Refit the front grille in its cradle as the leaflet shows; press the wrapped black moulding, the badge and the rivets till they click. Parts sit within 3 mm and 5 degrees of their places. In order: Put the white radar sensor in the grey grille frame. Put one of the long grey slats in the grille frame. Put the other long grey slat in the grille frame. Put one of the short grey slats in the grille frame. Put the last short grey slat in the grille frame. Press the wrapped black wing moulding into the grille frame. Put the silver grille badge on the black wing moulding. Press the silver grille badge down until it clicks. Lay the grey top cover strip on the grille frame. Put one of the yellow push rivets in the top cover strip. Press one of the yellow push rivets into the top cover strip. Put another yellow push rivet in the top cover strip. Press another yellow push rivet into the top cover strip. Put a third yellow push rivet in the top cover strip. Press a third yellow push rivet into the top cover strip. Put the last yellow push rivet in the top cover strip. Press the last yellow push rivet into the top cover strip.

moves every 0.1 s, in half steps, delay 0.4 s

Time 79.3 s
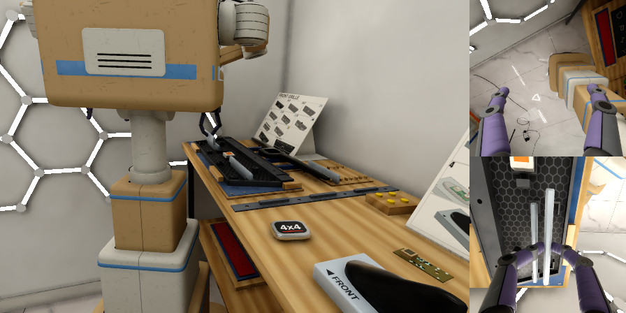C516 R472558550496600502406497467006t500488645i500510646e515467519 L379538513500600500600500493126t500575646i500426647e332444515

R504498497
hold
hold
hold
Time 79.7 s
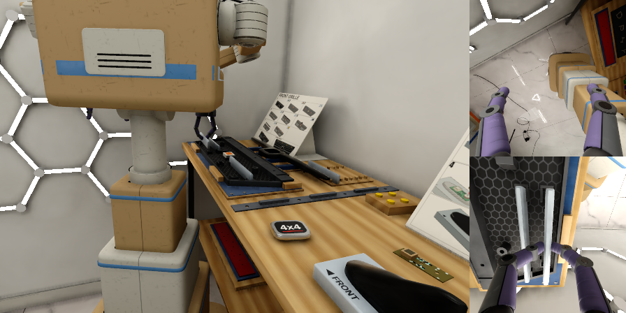C516 R469563552494600503406496467006t500488645i500510646e511471519 L379538513500600500600500493126t500575646i500426647e332444515

hold
R503498496
R507498495
hold
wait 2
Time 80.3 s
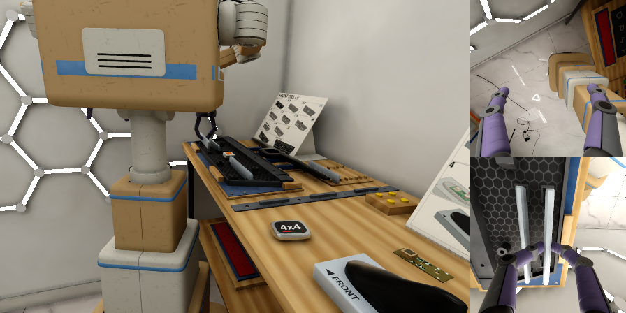C516 R469563552494600504406496467006t500488645i500510646e511471519 L379538513500600500600500493126t500575646i500426647e332444515

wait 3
R502502498
R502506498500502500500
R502508498
R502506498
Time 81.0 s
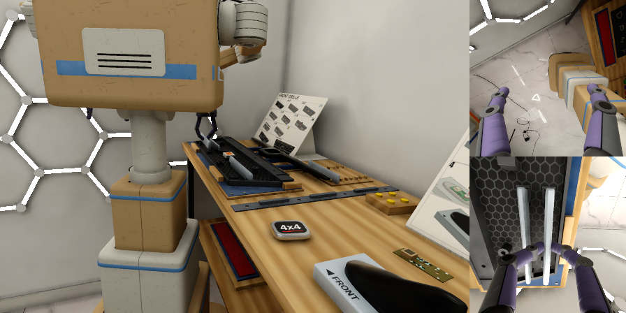C516 R470563552494600504406496467006t500488645i500510646e512471519 L379538513500600500600500493126t500575646i500426647e332444515

R503506494
R503504492
R505504491
R505502491
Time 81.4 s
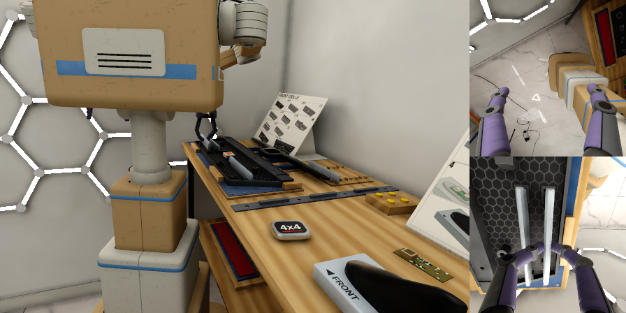C516 R469565552495600504405496468006t500488645i500510646e511472519 L379538513500600500600500493126t500575646i500426647e332444515

R503506494498500500500
R500510498496500499500
R500512498494500497500
R500508500496500499500
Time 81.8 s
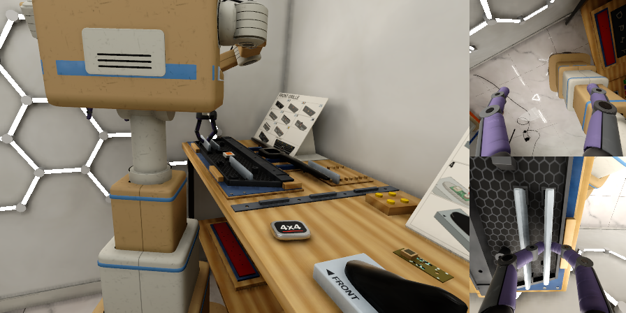C516 R470566551495600504405496468006t500488645i500510646e512473518 L379538513500600500600500493126t500575646i500426647e332444515

hold
R502498500500500500500
hold
hold
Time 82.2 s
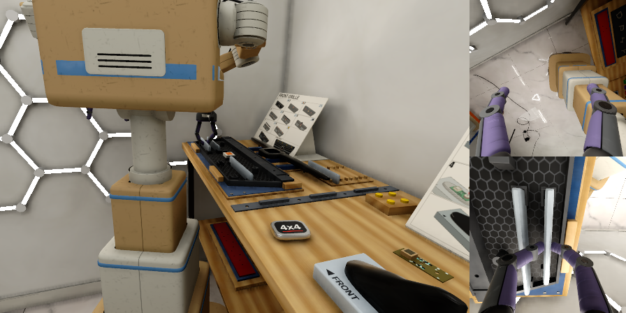C516 R470569551496600501405496468006t500488645i500510646e509474518 L379538513500600500600500493126t500575646i500426647e332444515

R501498496t500514493i500477488
Rt500505498i500492497
Rt500499500i500501500
Rt500497500i500503500
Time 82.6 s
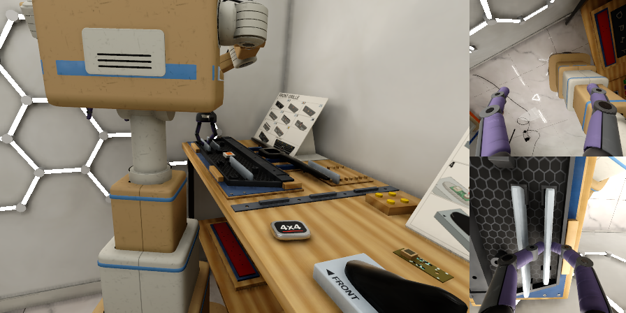C516 R470569552496600500405496468006t500488645i500510646e507475518 L379538513500600500600500493126t500575646i500426647e332444515

Rt500497500i500503500
hold
Ri500503500
Rt500499500i500503500
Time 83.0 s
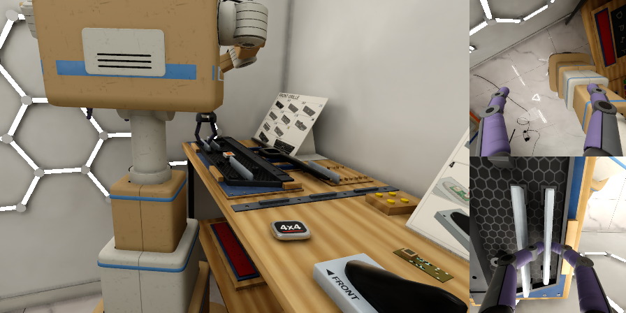C516 R470569551496600500405496468008t500487645i500511646e508475518 L379538513500600500600500493126t500575646i500426647e332444515

hold
Rt500498501
Ri500501500
hold
hold
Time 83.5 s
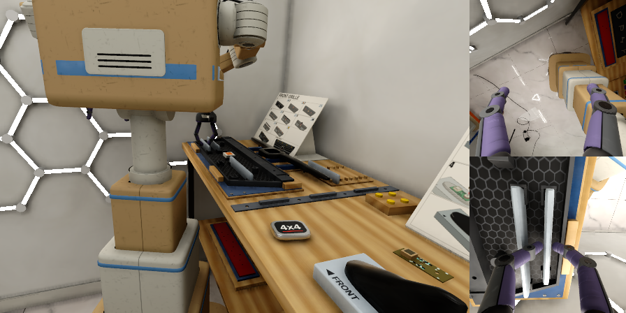C516 R470570551496600500405496468015t500484645i500516646e508475518 L379538513500600500600500493126t500575646i500426647e332444515

R502472498
R502450498500500498500
R504444497499500496500
R501456496499500492500
R501474496
hold
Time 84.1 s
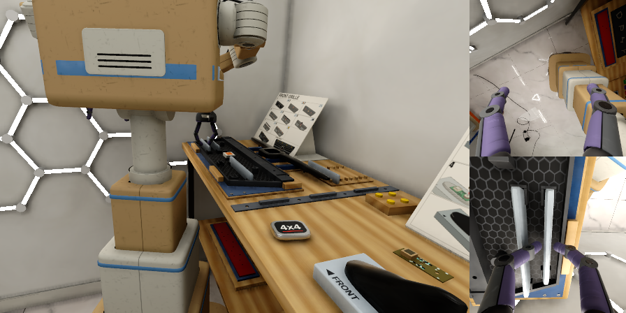C516 R469566552496600500405496468019t500482646i500517646e508472519 L379538513500600500600500493126t500575646i500426647e332444515

hold
hold
B499499496
B496498482
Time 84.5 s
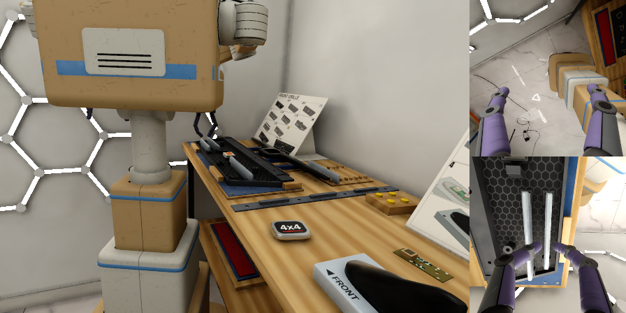C516 R469559551500600500405500468019t500482646i500517646e507468519 L379538513500600500600500493126t500575646i500426647e332444515

B491496464
B488494450
B486493441
R503496496 B485493440
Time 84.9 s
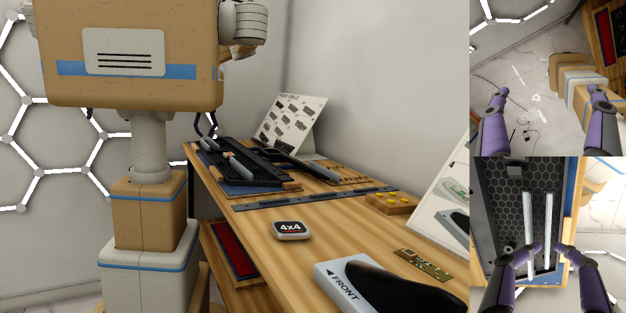C516 R470559551500600500405500468019t500482646i500517646e507468519 L380538514500600500600500493126t500575646i500426647e333444515

B486493445
B490495457
B494497475
hold
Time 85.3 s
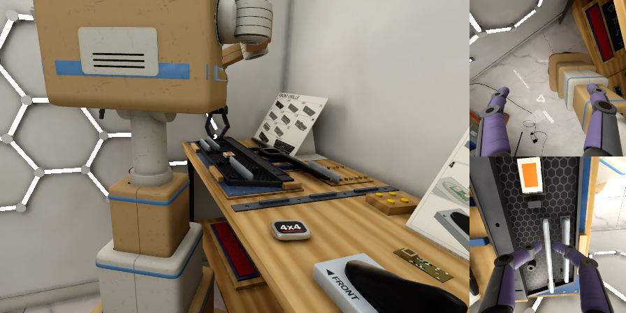C516 R489559539500600500401500484019t500482646i500517646e522468499 L394538516500600500597500477126t500575646i500426647e349444527

hold
hold
hold
hold
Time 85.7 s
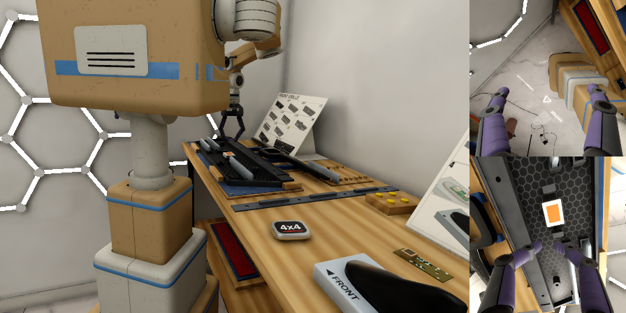C516 R500559530500600500400500494019t500482646i500517646e527468489 L403538517500600500594500467126t500575646i500426647e357444531

hold
hold
hold
R520496485500498500500
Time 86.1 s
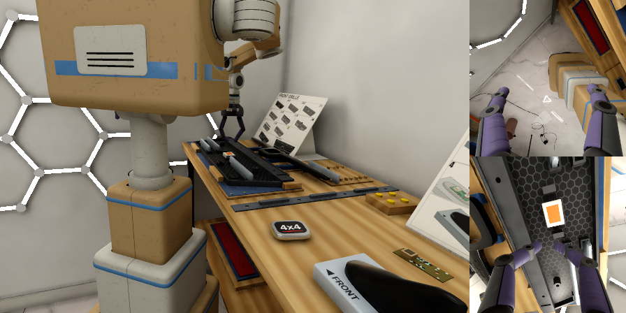C516 R499559530500600499400500494019t500482646i500517646e527468489 L402538517500600500594500467126t500575646i500426647e357444531

R542496470500496500500e548486485
R565498455500494500500e571482476
R579498445500494500500e583486471
R587498440500492500500
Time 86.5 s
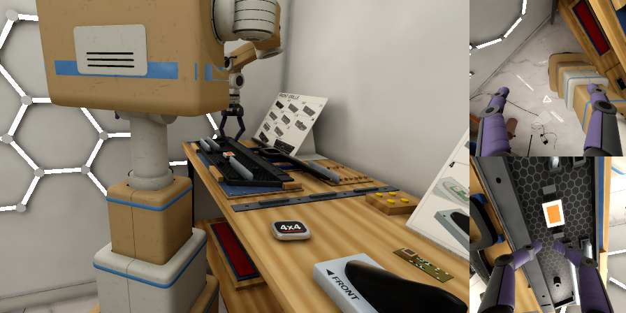C516 R500559530500600500400500494019t500482646i500517646e527468489 L402538517500600500594500467126t500575646i500426647e357444531

R589496440500492500500
R591498439500492500500
R591498439498492500500
R591498439498492500500
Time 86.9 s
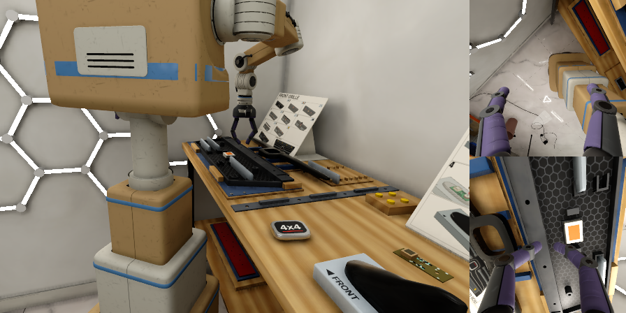C516 R514559520500600500401500490019t500482646i500517646e541465484 L402538517500600500594500467126t500575646i500426647e357444531

R590498437500492500500
R591496439500492500500
R589496440500490500500
R591498439498490500500
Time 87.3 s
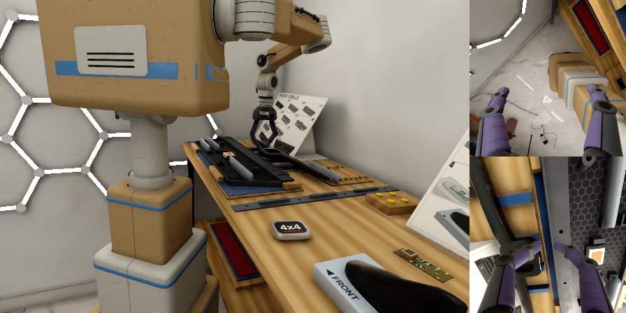C516 R533559508500600500401500484019t500482646i500517646e559464472 L402538517500600500594500467126t500575646i500426647e357444531

R589498440500492498500
R589498440500492498500
R587498442500492500500
R585496442500492500500
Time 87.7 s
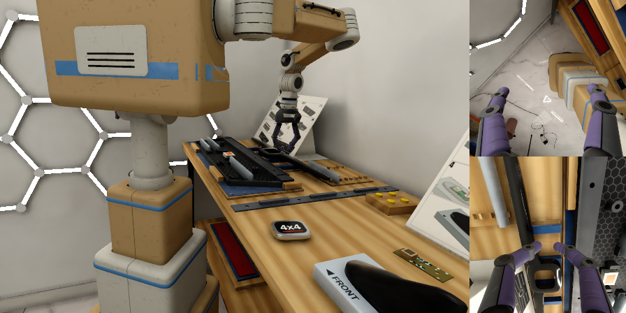C516 R552559495499600500403499477019t500482646i500517646e573463455 L403538517500600500594500467126t500575646i500426647e357444531

R579496445500494498500e515492444
R563496457500494498500e507492463
R544498470e505500475
R522500483
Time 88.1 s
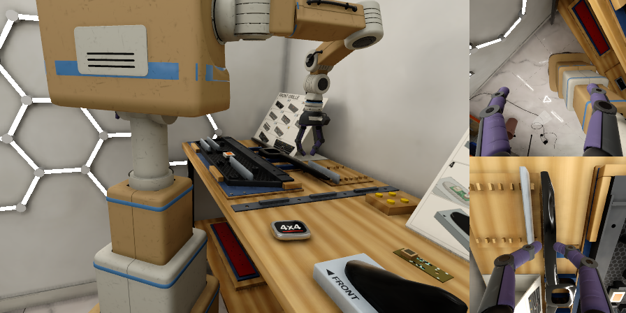C516 R571559483499600500404499471019t500482646i500517646e580463439 L403538517500600500594500467126t500575646i500426647e357444531

R505500493
hold
hold
hold
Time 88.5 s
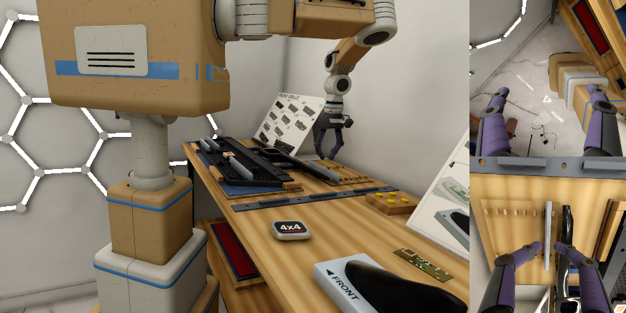C516 R583559475499600500405499468019t500482646i500517646e583462428 L403538517500600500594500467126t500575646i500426647e357444531

hold
hold
R494496501
hold
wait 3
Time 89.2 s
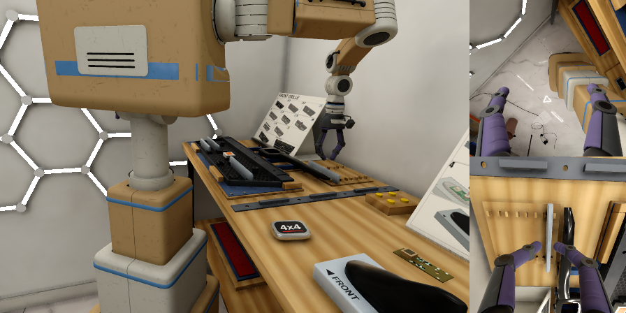C516 R583559475500600500405500468019t500482646i500517646e583463428 L403538517500600500594500467126t500575646i500426647e357444531

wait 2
R493512507500498500500
R488528514
R488536516
R492538513
R493534507
